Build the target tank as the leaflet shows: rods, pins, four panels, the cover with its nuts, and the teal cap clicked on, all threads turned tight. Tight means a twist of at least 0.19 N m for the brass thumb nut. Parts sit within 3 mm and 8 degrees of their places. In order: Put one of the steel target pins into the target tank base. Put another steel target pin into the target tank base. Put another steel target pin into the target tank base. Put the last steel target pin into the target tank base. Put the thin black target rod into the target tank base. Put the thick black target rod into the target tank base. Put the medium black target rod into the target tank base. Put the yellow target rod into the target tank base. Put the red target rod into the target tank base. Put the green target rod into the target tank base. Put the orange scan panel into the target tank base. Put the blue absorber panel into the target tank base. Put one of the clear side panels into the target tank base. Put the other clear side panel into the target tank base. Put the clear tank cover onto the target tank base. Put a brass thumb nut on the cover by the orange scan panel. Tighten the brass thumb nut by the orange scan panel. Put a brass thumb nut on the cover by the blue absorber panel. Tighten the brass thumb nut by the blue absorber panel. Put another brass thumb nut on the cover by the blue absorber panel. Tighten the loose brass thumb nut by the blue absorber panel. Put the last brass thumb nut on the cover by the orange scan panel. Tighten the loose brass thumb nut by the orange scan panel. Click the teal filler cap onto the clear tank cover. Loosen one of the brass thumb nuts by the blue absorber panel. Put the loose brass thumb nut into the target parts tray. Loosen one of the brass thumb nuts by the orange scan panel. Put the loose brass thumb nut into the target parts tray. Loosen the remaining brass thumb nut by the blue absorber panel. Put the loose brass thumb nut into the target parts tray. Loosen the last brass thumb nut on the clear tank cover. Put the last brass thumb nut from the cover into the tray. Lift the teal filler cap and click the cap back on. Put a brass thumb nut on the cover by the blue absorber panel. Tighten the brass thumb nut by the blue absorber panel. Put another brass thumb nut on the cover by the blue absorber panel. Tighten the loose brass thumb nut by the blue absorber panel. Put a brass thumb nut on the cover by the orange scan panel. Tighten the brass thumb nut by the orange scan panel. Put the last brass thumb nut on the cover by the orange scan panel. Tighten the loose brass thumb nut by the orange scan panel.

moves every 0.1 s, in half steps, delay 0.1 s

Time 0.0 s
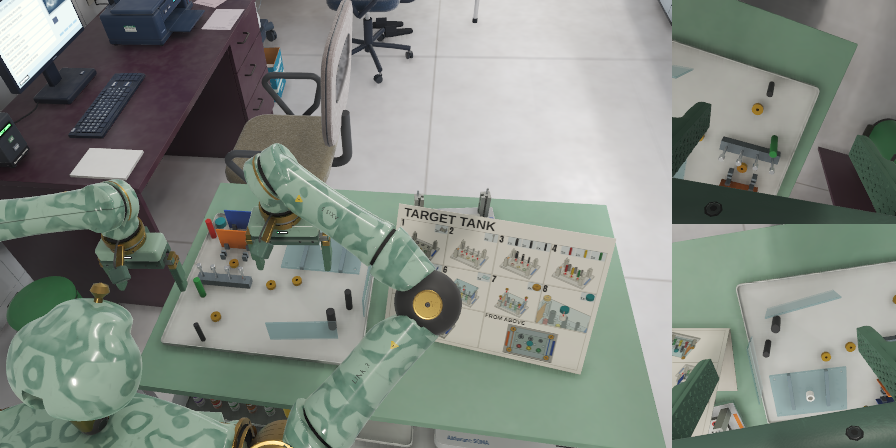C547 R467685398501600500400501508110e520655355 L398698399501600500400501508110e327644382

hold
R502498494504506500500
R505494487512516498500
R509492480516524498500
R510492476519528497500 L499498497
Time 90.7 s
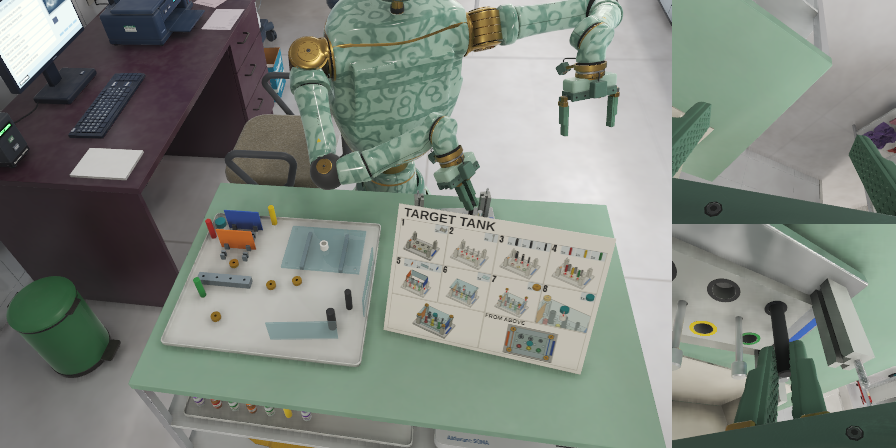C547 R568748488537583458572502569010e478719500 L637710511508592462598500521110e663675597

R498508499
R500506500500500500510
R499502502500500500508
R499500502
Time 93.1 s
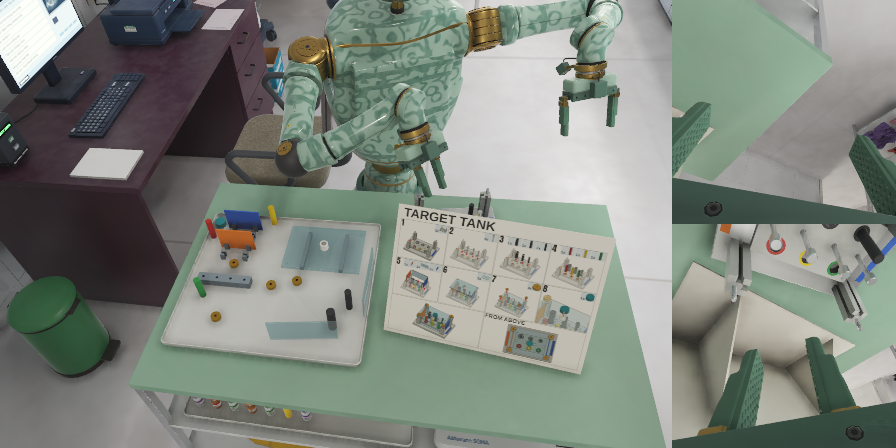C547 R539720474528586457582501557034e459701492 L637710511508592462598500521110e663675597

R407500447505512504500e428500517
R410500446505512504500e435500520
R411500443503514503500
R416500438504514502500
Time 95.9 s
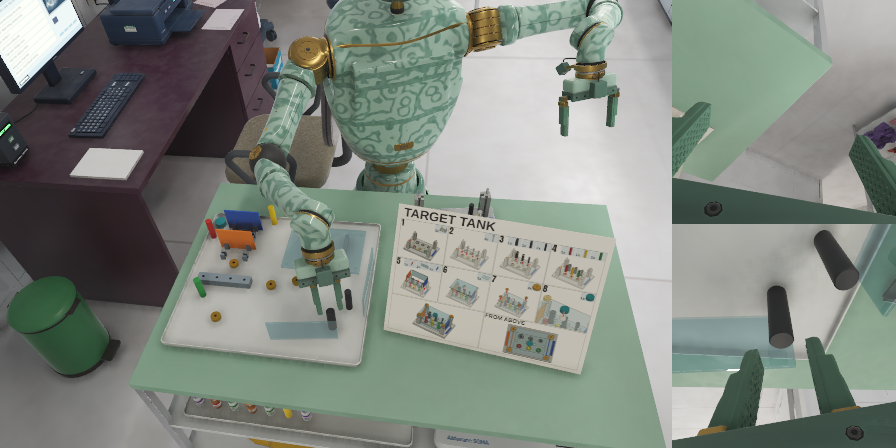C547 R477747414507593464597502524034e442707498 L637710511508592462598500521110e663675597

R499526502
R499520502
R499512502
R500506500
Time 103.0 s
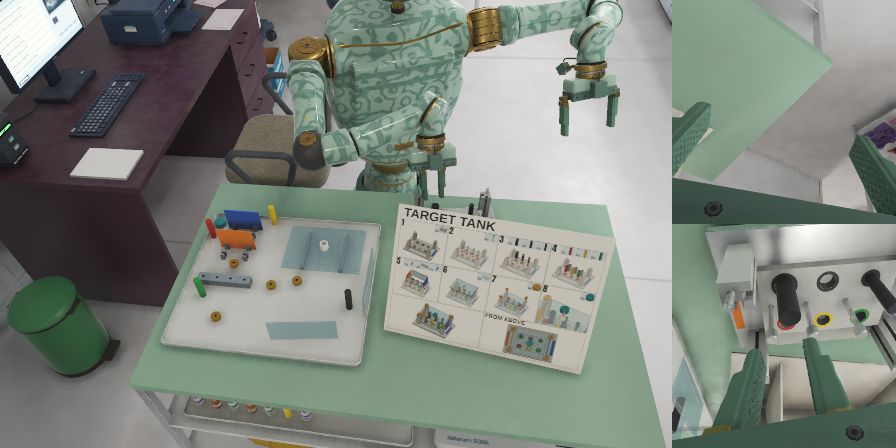C547 R541736486504593464599502516030e470695490 L638710511508592462598501521110e663675597

R423496456510474502500e411532514
R415500451511470505500e408536522
R411500449511470505500e412528528
R407500447511470505500e418520530
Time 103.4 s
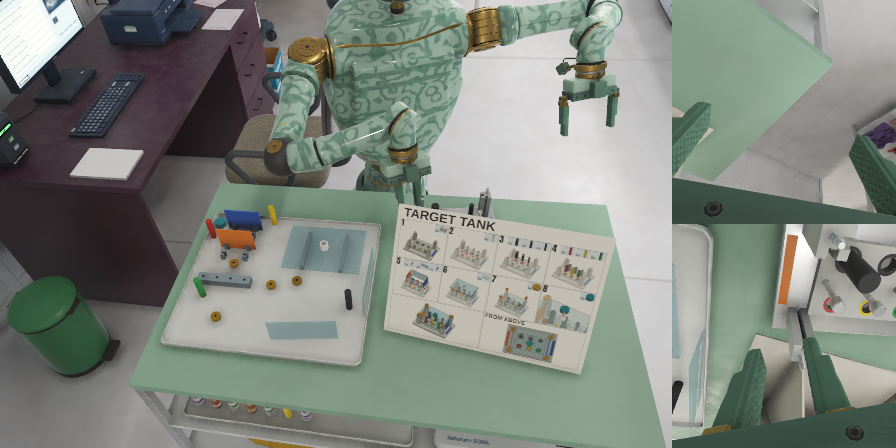C547 R524735476509596473593502536030e452700493 L637710511508592462598500521110e663675597

R407500447509470504500e431514529
R410502440508468506500e444508524
R416500436509468508500e465502516
R427500427509470508500
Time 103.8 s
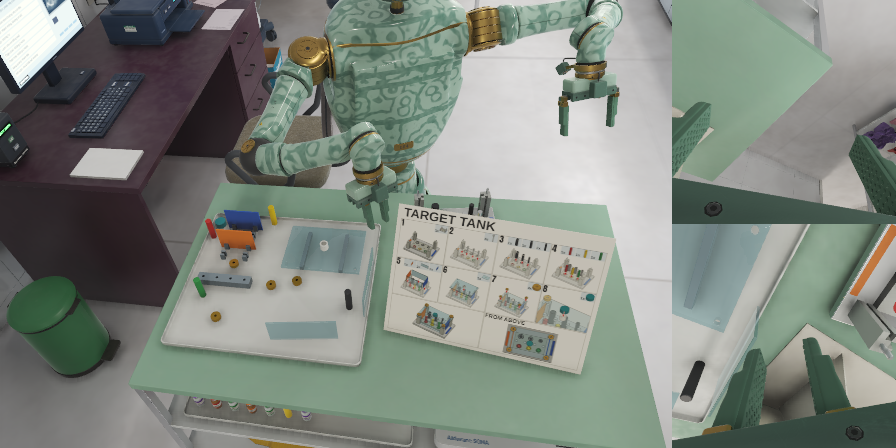C547 R504735464510598484583501556030e436704499 L637710511508592462598500521110e663675597

R432500419508470508500
R443498410507468509500
R456498405507470509500
R468500406505472509500
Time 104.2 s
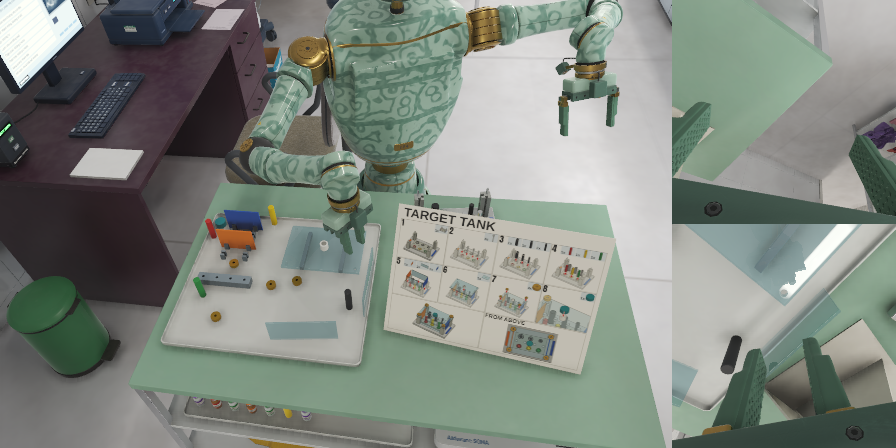C547 R491735446507600494567500574030e436703499 L637710511508592462598500521110e663675597

R480504415502474510500
R489520434502476510500
R494538454501480509500
R497542477499486506500
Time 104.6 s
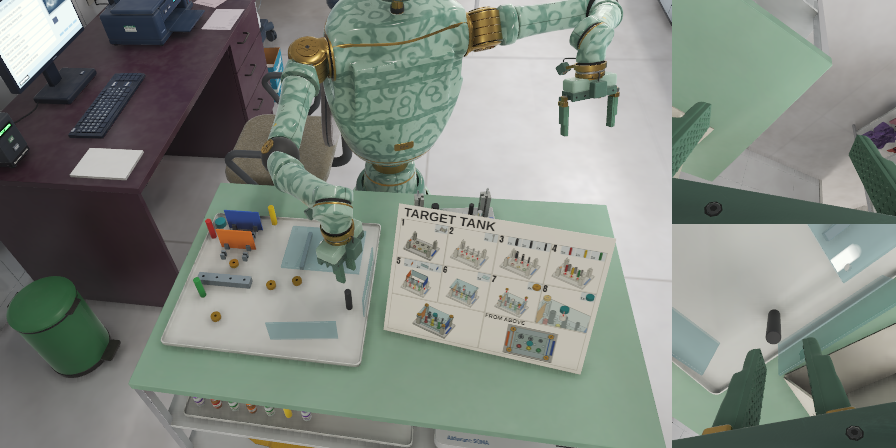C547 R486738430503600500552498585030e451699493 L637710511508592462598500521110e663675597

R499534493498492504500
R503520499
hold
hold
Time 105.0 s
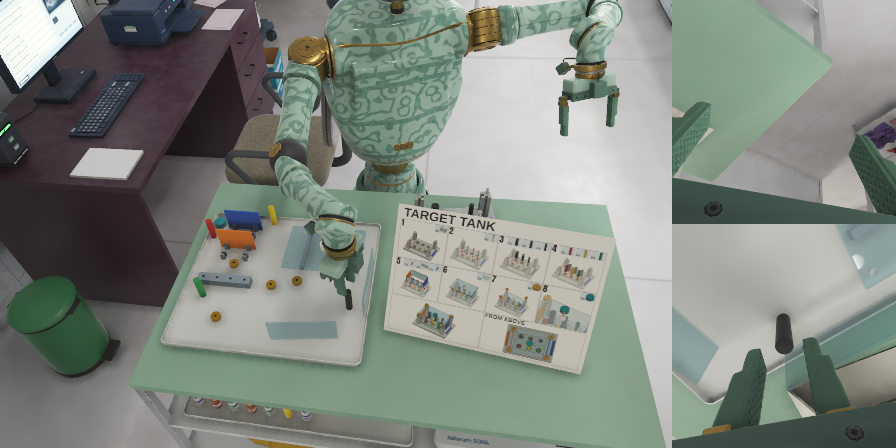C547 R486745428501600501548499588030e456701493 L637710511508592462598500521110e663675597

hold
R500512500
R500528500
R502534501
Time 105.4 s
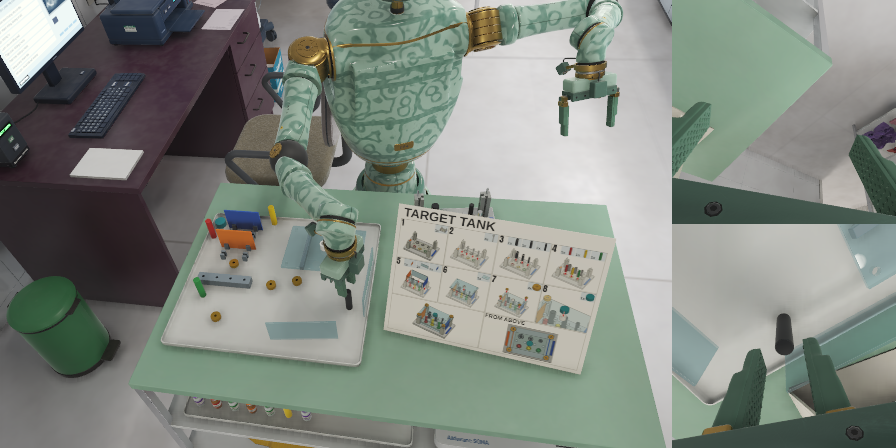C547 R486747428500600500548500588030e456702493 L637710511508592462598500521110e663675597

R500532500
R500526500
R499516502
R499508502
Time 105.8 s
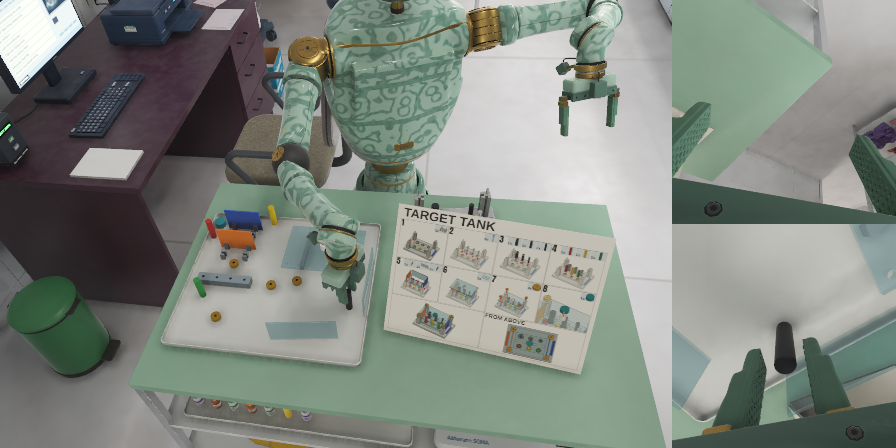C547 R486753428500600500548500588030e457705493 L637710511508592462598500521110e663675597

hold
hold
R502498501499500502469
hold
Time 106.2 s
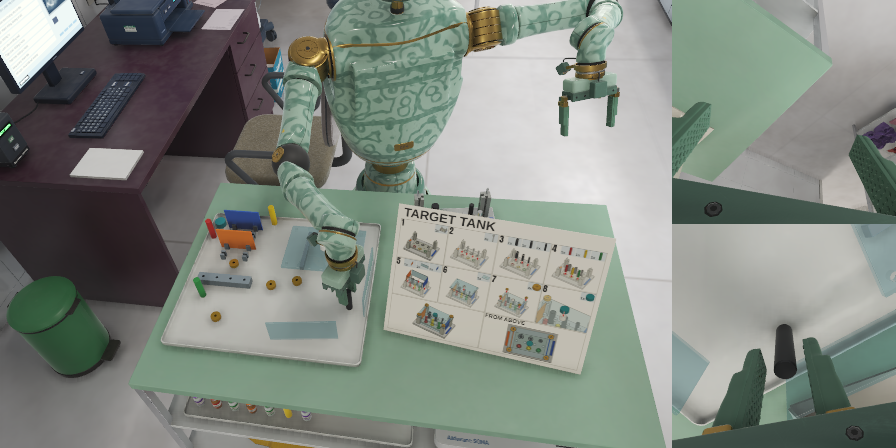C547 R486754428500600500548500588030e456705494 L637710511508592462598500521110e663675597

R500498500500500500500
hold
R499496502
R499482502
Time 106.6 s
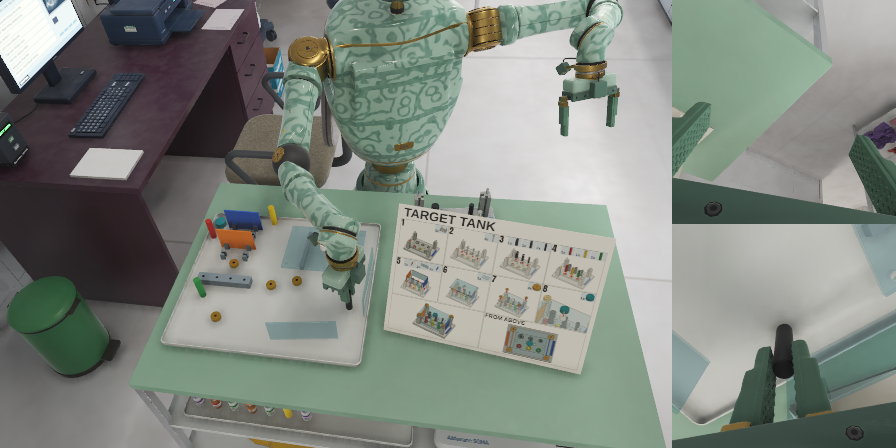C547 R486754428500600500548500588014e457705494 L637710511508592462598500521110e663675597

R499464502
R499438502
R499416502
R498404504500498500500
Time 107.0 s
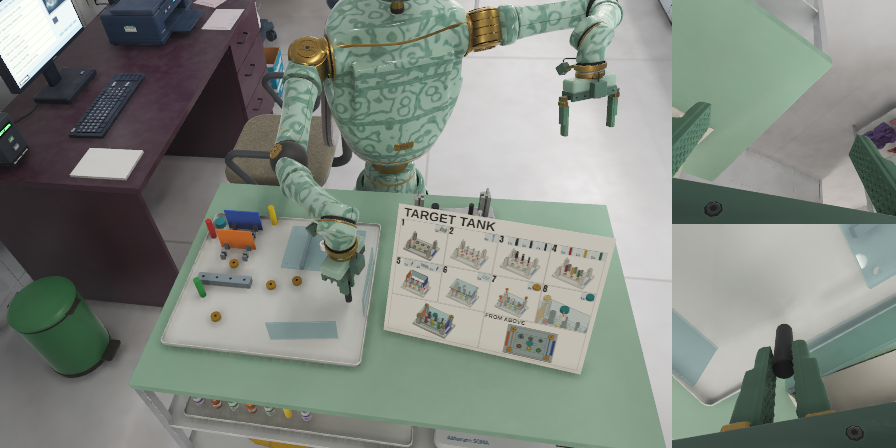C547 R486744428500600500548500588014e456702493 L637710511508592462598500521110e663675597

R500406511502496501500
R498422534502494501500
R498444560500492500500
R495470583500490500500e418484519
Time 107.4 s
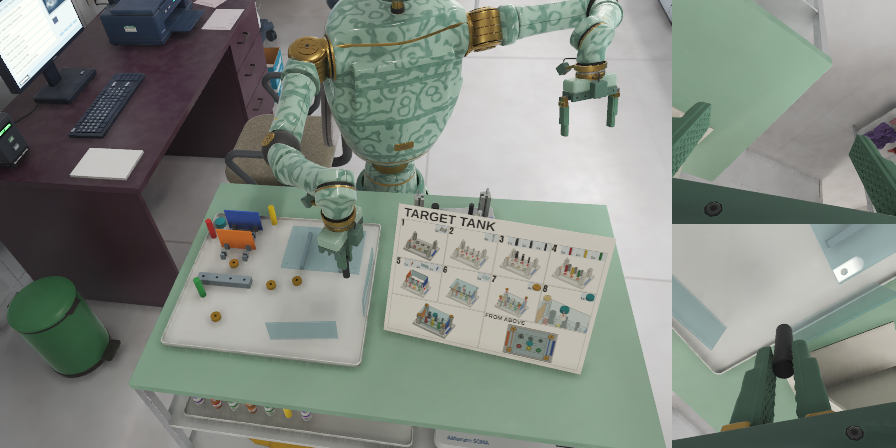C547 R486726432500600499545501589014e452694491 L638710511508592462598500521110e663675597

R497490599504490500500e413478526
R506500609504488500500e423480528
R515502613504488500500e441488525
R529502610504488500500
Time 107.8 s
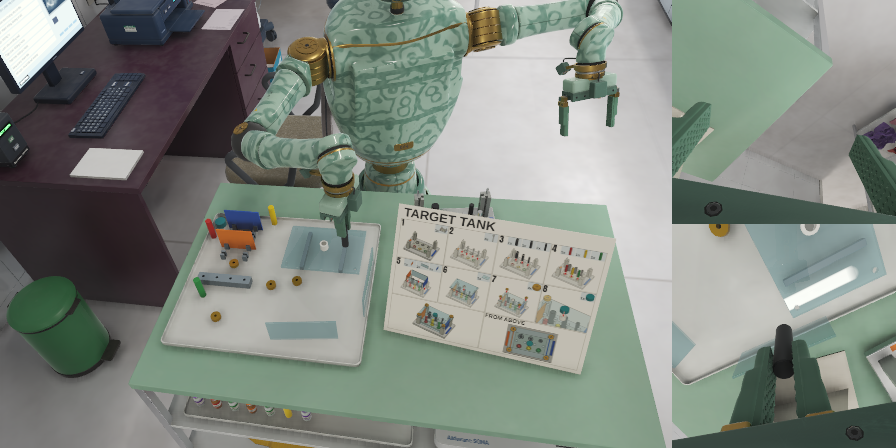C547 R487723453499600498538502593014e435690497 L637710511508592462598500521110e663675597

R543502603504490500500
R561502591504490502500
R577502580504488502500
R590500564503488499500e562496472
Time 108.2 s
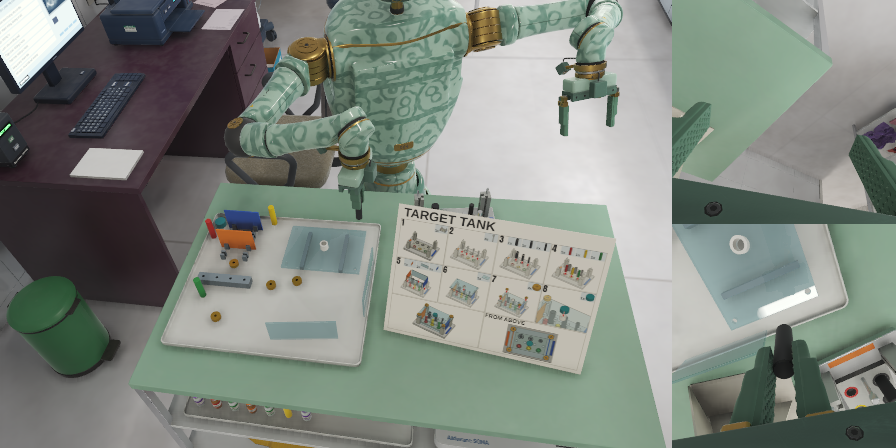C547 R497723474499600499530501595014e431688498 L637710511508592462598500521110e663675597

R598500551503488499500e579500468
R604500536500488500500e591498469
R609500525500490500500e598496474
R610498518501490498500e604498481
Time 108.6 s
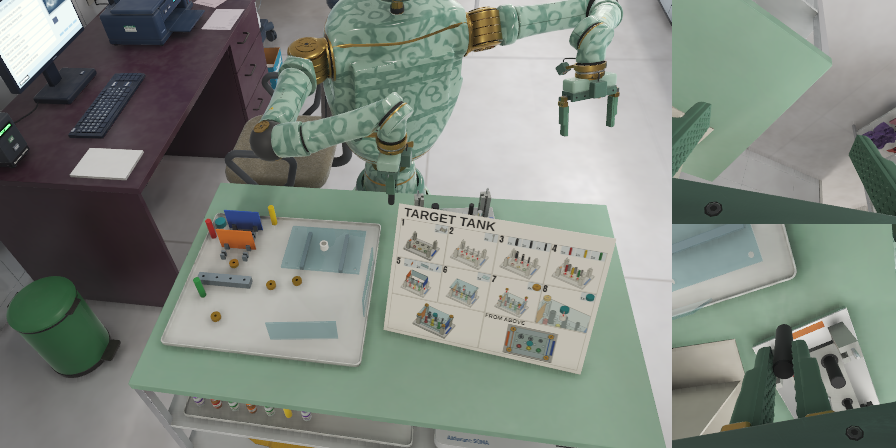C547 R518723483498600500522501598014e447687492 L637710511508592462598500521110e663675597

R610500517501488498500e605502488
R608500516499488497500e604502496
R605500514499490497500e601506504
R590508512499490497500
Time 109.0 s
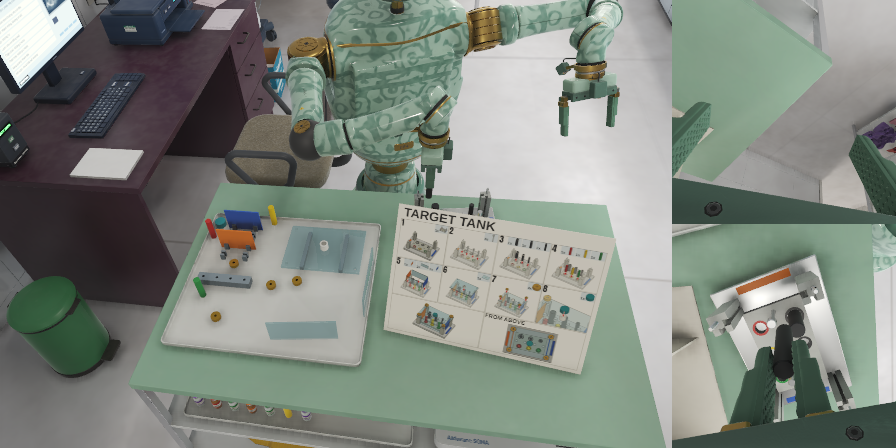C547 R542724486498600500514500599014e470686489 L637710511508592462598500521110e663675597

R574524510498492499500
R545544506498492499500
R523562503499492497500
R506568501e503566512
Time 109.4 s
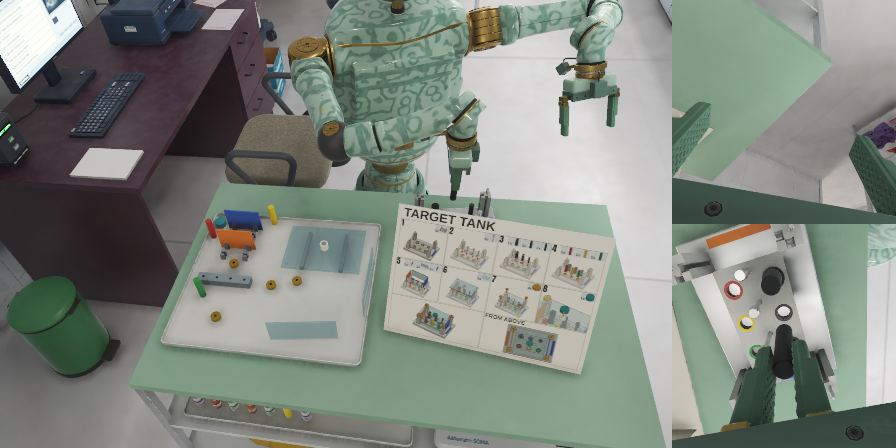C547 R555730488498600499507501600014e485690492 L638710511508592462598500521110e663675597

R500566500e501562513
R500556500
R500540500
R500520500
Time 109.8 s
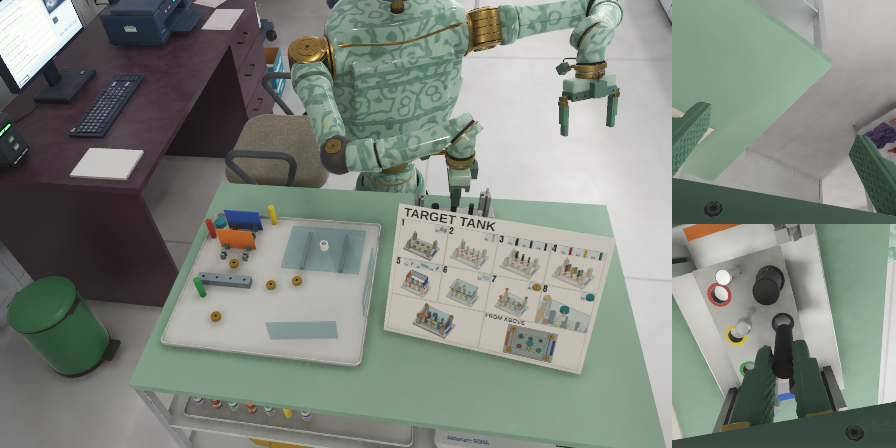C547 R556744488499600499506501600014e486702494 L637710511508592462598500521110e663675597

hold
R499500502
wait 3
R496506498
R494512498499500497500
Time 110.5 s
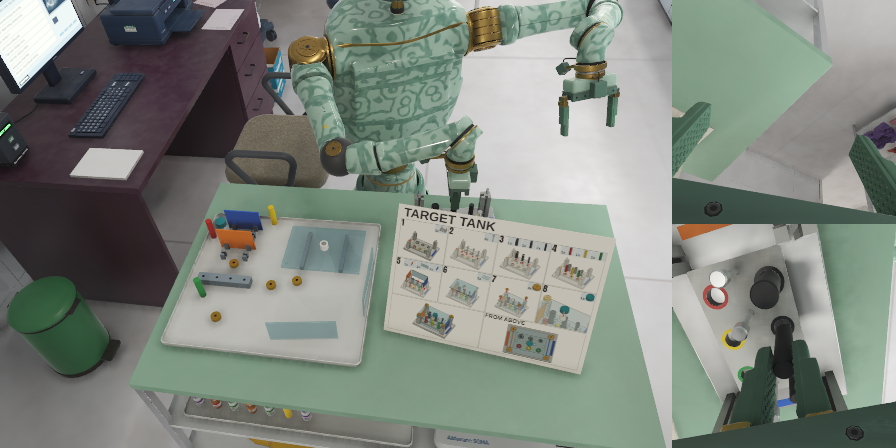C547 R556745488499600499506501600014e486704495 L637710511508592462598500521110e663675597

R496514500
R497510501
R499506502
hold
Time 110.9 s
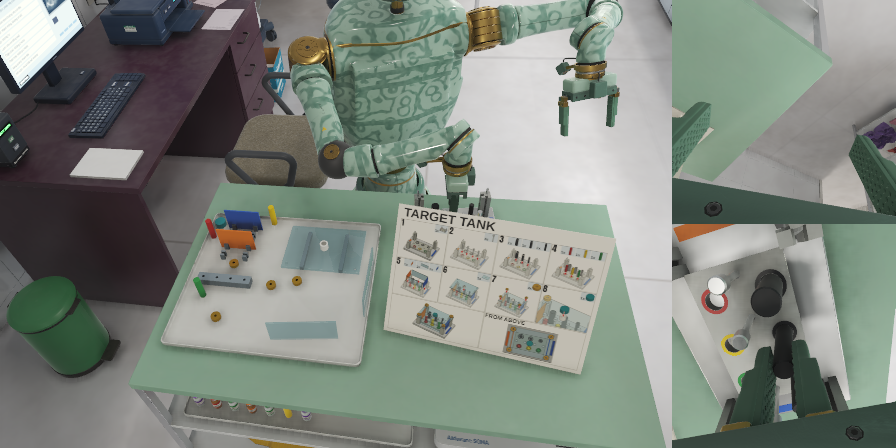C547 R555748488500600499506501600014e484707495 L637710511508592462598500521110e663675597

R500500500
hold
hold
R499504502
R500508500
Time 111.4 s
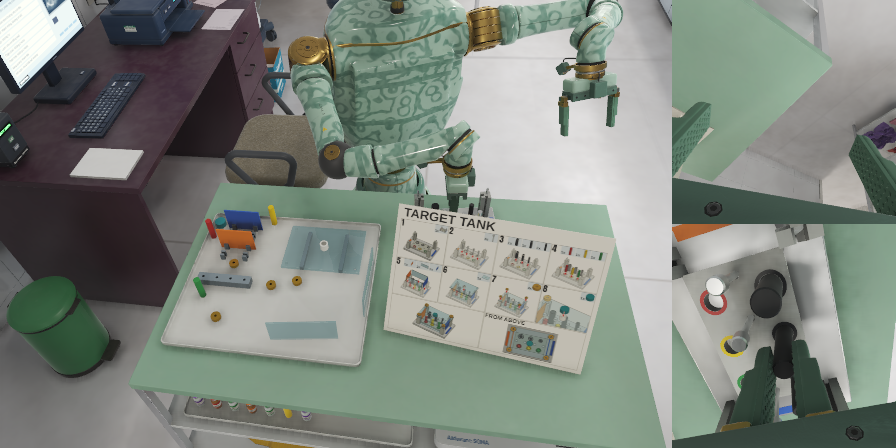C547 R555749488500600499506501600014e484707495 L637710511508592462598500521110e663675597

R500508500
R500504500498500499510
R497502501498500499508
hold
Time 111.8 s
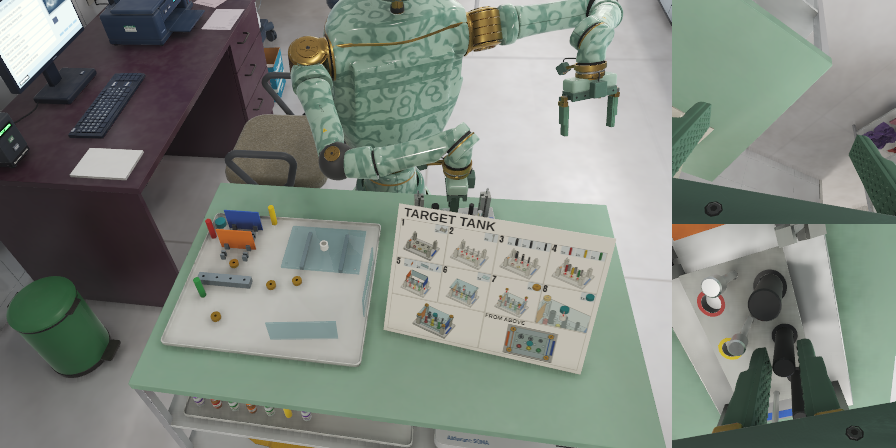C547 R555750488500600498506502600024e484708496 L637710511508592462598500521110e663675597

R500500500
R500498500
R499484502
R499468502
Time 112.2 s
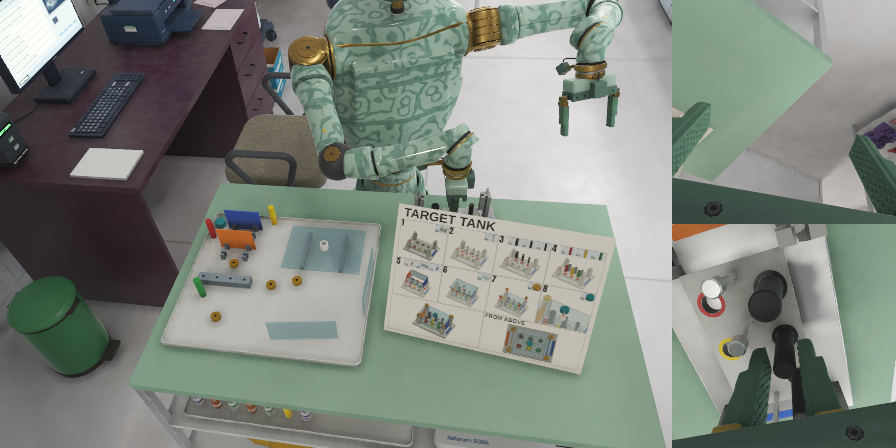C547 R555750488500600498506502600022e484708496 L637710511508592462598500521110e663675597

R499450502
R495438502500500500508e499458487
R479444504
R459460504
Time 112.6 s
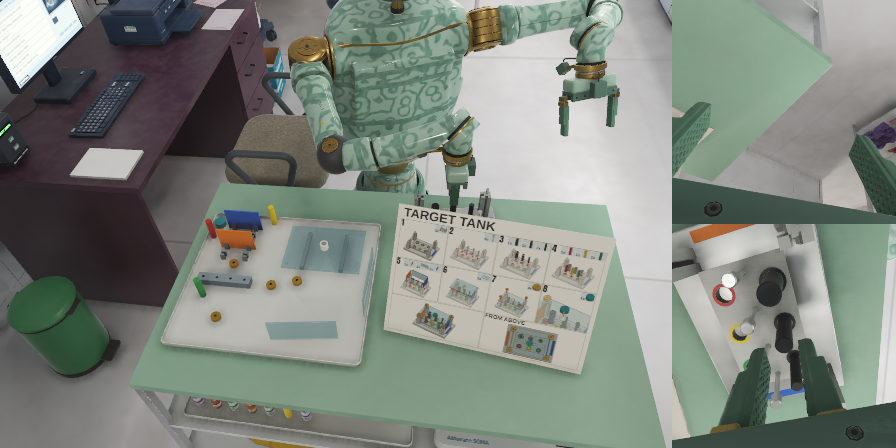C547 R554739488500600498506502600031e484701493 L637710511508592462598500521110e663675597

R438480508502500501500
R420492509
R407500510e410502496
R399500511e403506504
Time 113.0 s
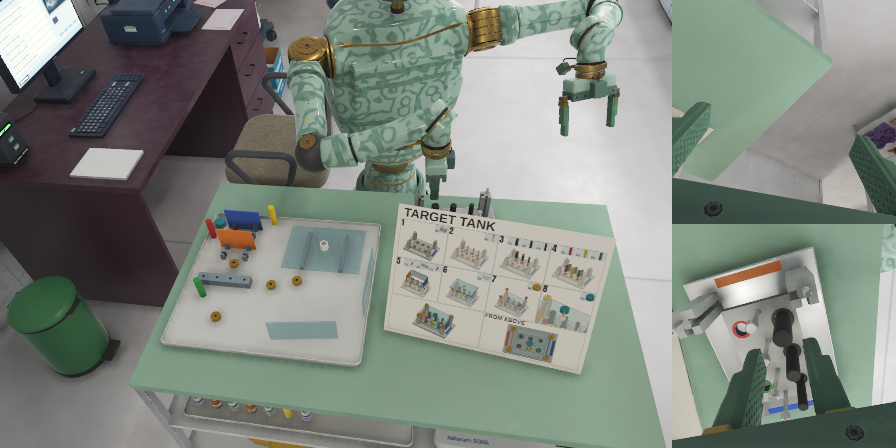C547 R540735490501600498506502600030e472697491 L637710511508592462598500521110e663675597

R395502512e399504511
R393500511e397500517
R394500514e398500526
R395502512e399498533
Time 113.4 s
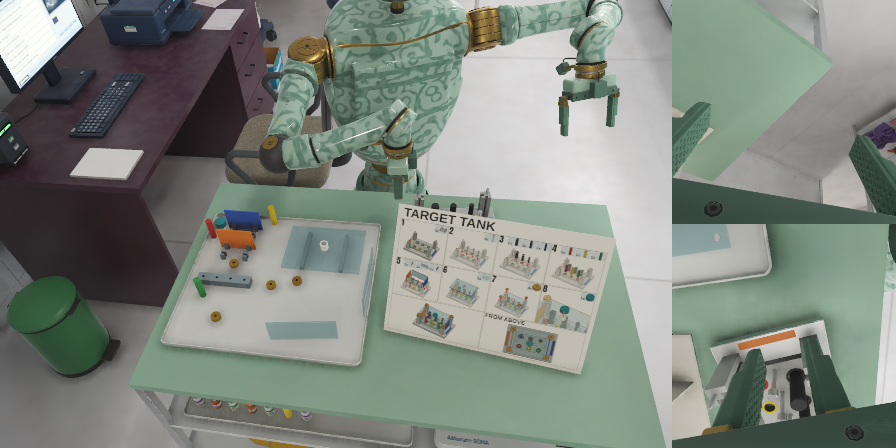C547 R518735492501600499506501600030e450698493 L637710511508592462598501521110e663675597

R395502512e399498542
R395502512e403498550
R395500512e402496561
R394502514e406492568
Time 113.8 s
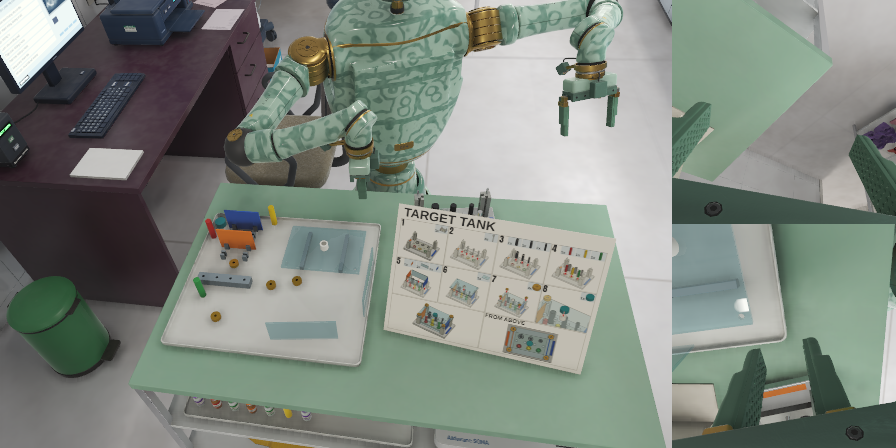C547 R496735494501600499506501600030e428698502 L637710511508592462598501521110e663675597

R392500513e408486578
R395500512e416482584
R396500510
R395502512499500502500
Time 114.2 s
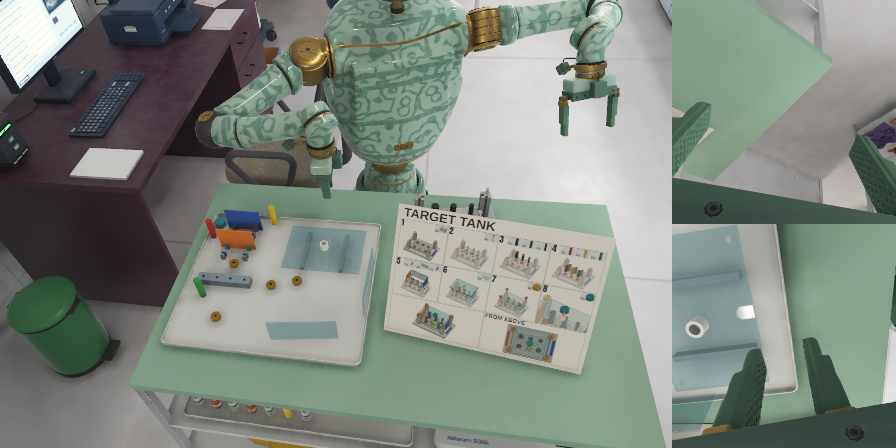C547 R473735497501600500506500600030e408695518 L637710511508592462598500521110e663675597

R397500513
R398500511
R403500509
R410504507
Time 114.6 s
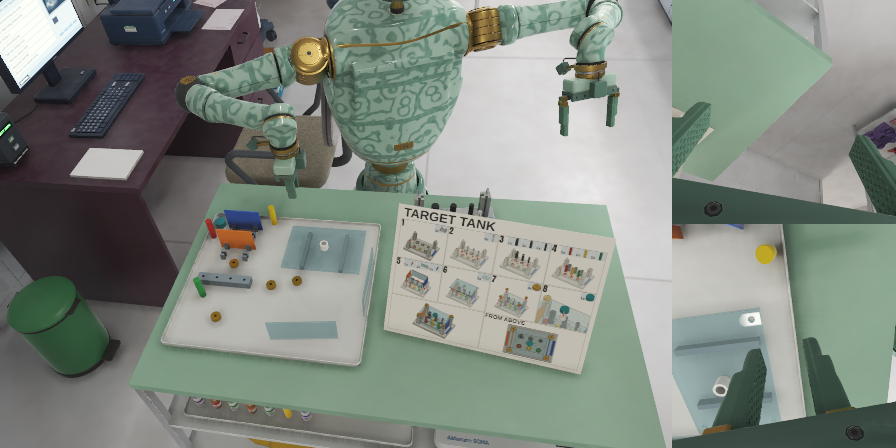C547 R451735499501600500506500600030e394683541 L637710511508592462598500521110e663675597

R425522507
R443540506
R468542504
R488532502
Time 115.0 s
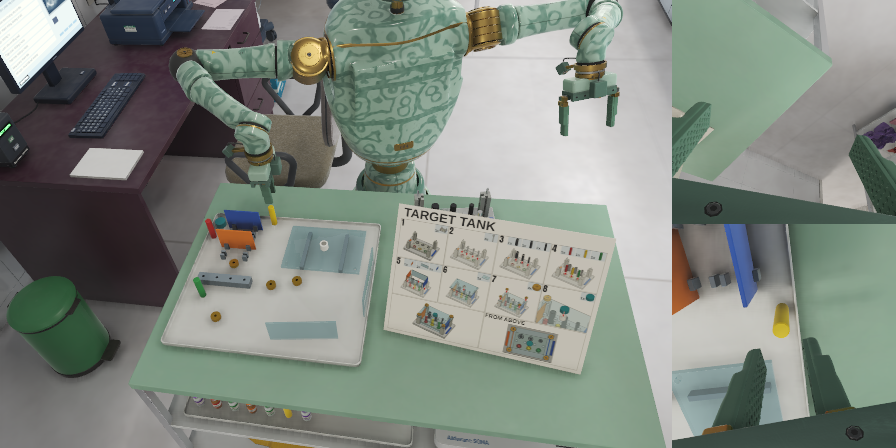C547 R436741501501600500506500600030e391672555 L637710511508592462598500521110e663675597

R498516499499500502500
R500504500
hold
hold
R500514500
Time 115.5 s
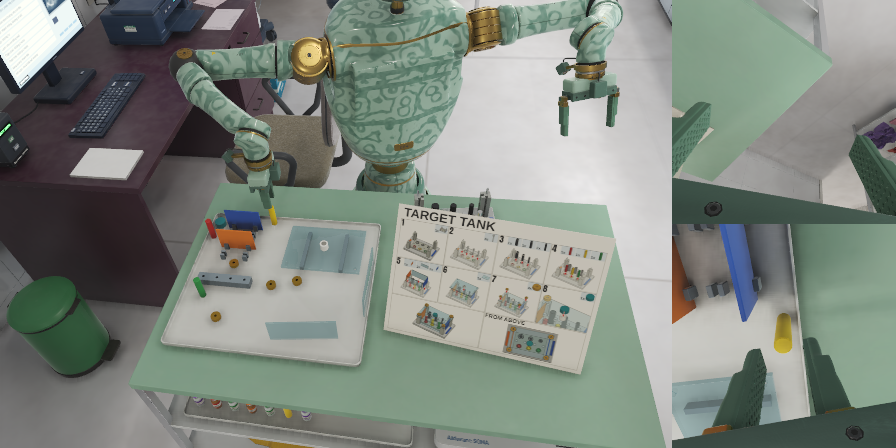C547 R435744501500600500506500600030e391672555 L637710511508592462598500521110e663675597

R501528498
R500534500
R500532500
R500524500
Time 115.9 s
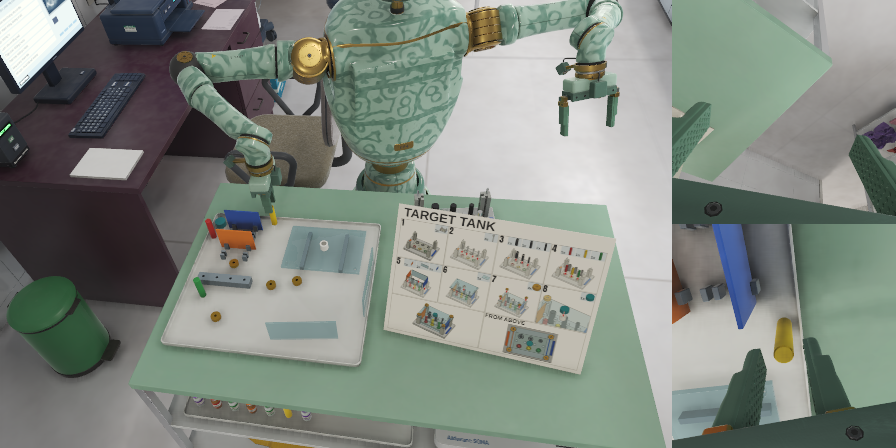C547 R435749500500600500506500600030e391673553 L637710511508592462598500521110e663675597

R502516501
hold
R500502500
hold
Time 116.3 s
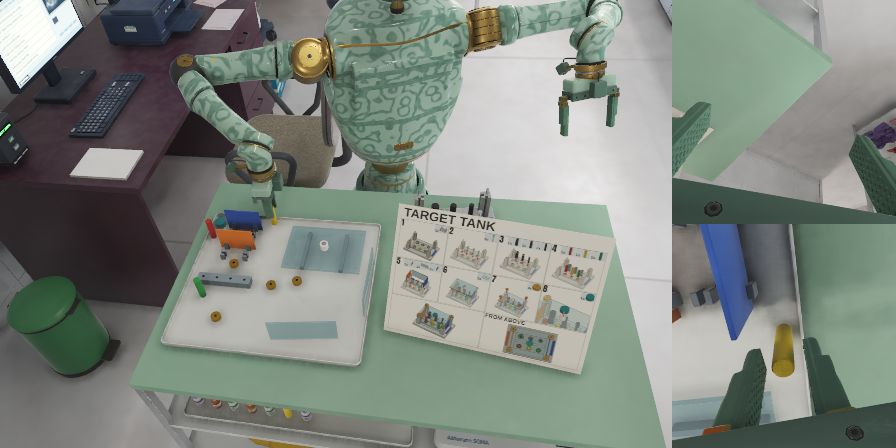C547 R436753500500600500506500600030e391675552 L637710511508592462598500521110e663675597

R499500502500500500469
hold
hold
R500498500
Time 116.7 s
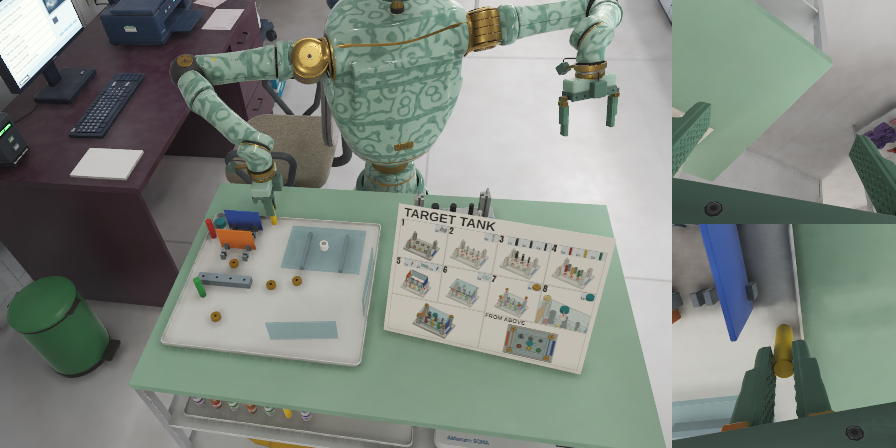C547 R436753500500600500506500600014e391674552 L637710511508592462598500521110e663675597

R500490500
R500476500
R499452502
R499426502
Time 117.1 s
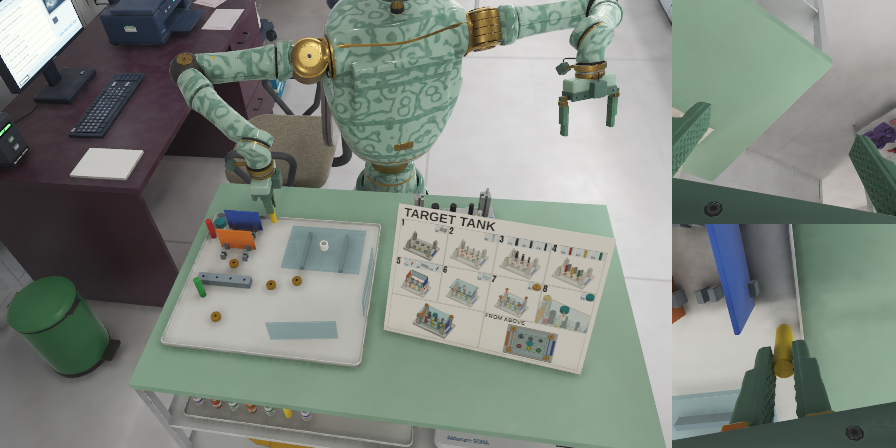C547 R435750500500600500506500600014e391674553 L637710511508592462598500521110e663675597

R501408503e498486519
R504404502
R519416497
R544436493
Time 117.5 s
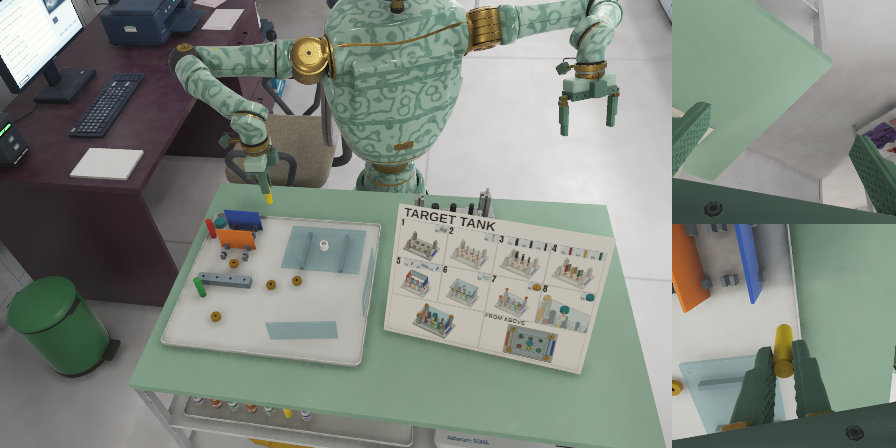C547 R436731500500600499506501600014e390670557 L637710511508592462598500521110e663675597

R569460486
R588484481
R600498480
R605500477e564574375
